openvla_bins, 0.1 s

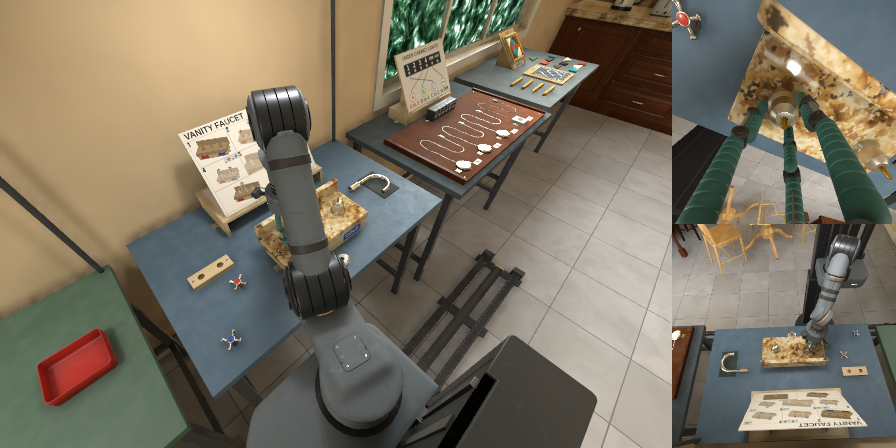R -140 35 905, 1 66 75, -45 -67 59, 52. Base. Camera 808, 0 -67 -74

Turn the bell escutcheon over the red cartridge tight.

128 128 128 128 97 94 103 128 128 128
